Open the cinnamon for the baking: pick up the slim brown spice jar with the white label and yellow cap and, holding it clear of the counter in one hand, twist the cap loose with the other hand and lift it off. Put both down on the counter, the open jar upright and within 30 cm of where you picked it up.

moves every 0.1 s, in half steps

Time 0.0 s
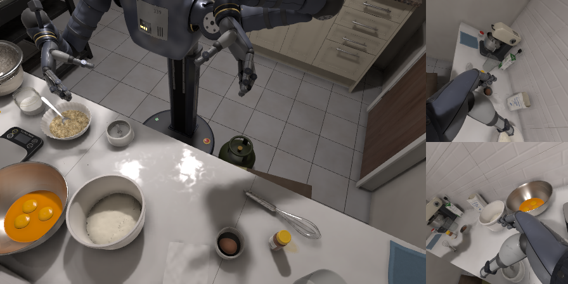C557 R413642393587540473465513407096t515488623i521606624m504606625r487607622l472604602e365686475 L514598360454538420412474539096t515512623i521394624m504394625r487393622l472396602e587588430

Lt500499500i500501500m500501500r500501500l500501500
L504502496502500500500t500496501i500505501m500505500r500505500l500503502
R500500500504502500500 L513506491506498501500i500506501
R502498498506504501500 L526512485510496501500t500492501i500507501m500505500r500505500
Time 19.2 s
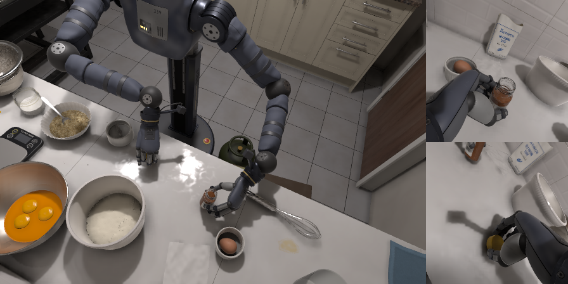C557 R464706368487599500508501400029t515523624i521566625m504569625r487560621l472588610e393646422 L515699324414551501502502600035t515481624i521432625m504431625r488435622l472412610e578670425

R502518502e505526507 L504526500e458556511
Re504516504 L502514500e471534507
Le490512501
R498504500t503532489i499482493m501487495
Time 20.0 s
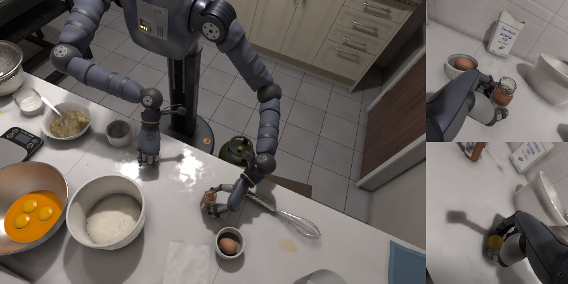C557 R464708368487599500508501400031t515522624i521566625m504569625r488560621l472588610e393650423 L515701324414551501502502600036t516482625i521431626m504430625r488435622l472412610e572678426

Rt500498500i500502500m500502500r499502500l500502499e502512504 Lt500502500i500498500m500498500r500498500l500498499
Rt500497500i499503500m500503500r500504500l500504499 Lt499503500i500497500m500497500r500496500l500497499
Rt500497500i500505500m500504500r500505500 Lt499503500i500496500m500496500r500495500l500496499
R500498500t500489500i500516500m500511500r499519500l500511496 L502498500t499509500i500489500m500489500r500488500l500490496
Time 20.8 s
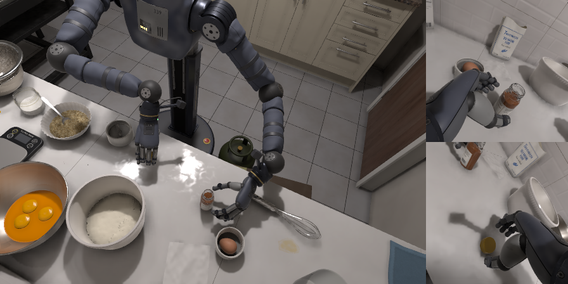C557 R464698369489599497508498400065t515507624i521590625m504586625r487584622l472601604e391648422 L522696324414551501502502600067t515495625i521413626m504413625r488413622l472401605e573677427

R491418527477500491500l500497501 L550434500t500499500l499500500e528468499
R486424533471500489500i500498500l500496502 L540424501l500503501e529464497
R484438534471500489500l500496502 L528424501l500502501e525464497
R486450531475500491500l500497501 L520430500l500503501e521468494
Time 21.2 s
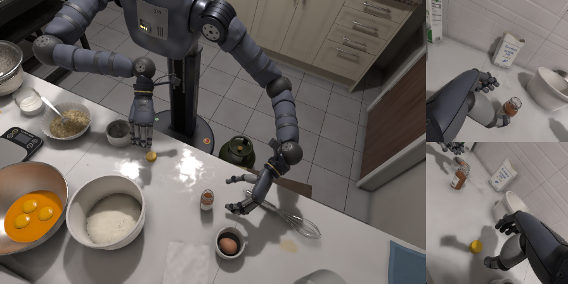C557 R461683375497597477507477403065t515507624i521587625m504586625r488586622l472595607e382644424 L530681324414551501502502600066t515494625i521413626m504413625r488413622l473406607e579669426

R491464523481500494500l500496502 L514446500l500503501
R494476515487500494500l500495502 L510462499l500504502
R499488508l500496501 L504480498
R500496504
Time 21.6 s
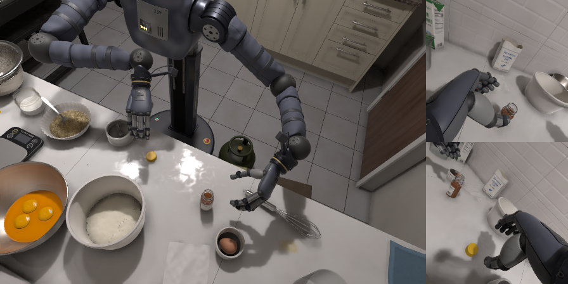C557 R461678377500595469506469405065t515507624i521587625m504586625r488586622l472589609e378643426 L532674324414551501502502600066t515494625i521413626m504413625r488413622l473410609e581665426

R500500500500500500500l500499500
hold
hold
hold
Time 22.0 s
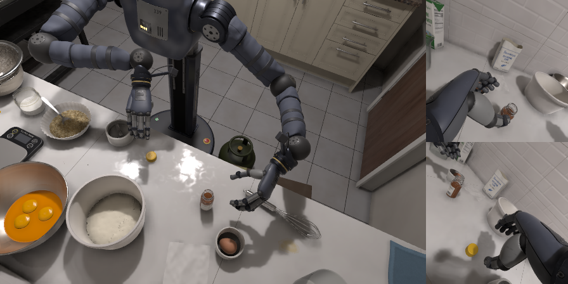C557 R461678377500595469506469405065t515507624i521587625m504586625r488586622l472589609e378643426 L532674323414551501502502600066t515494625i521413626m504413625r488413622l473410609e581665426

hold
hold
hold
hold
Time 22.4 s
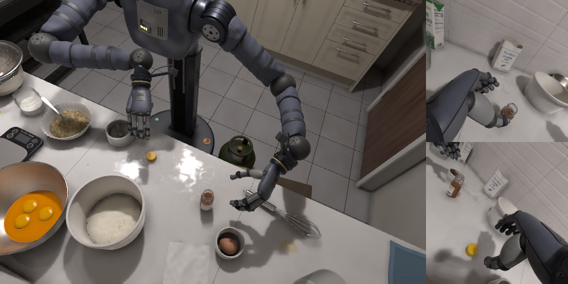C557 R461678377500595469506469405065t515507624i521587625m504586625r488586622l472589609e378643426 L532674323414551501502502600066t515494625i521413626m504413625r488413622l473410609e581666426

hold
hold
hold
hold
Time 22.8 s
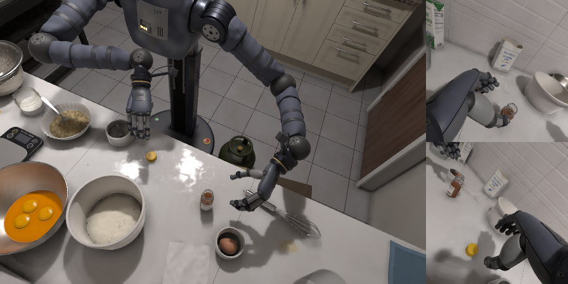C557 R461678377500595469506469405065t515507624i521587625m504586625r488586622l472589609e378643426 L532674323414551501502502600066t515494625i521413626m504413625r488413622l473410609e581666426

done
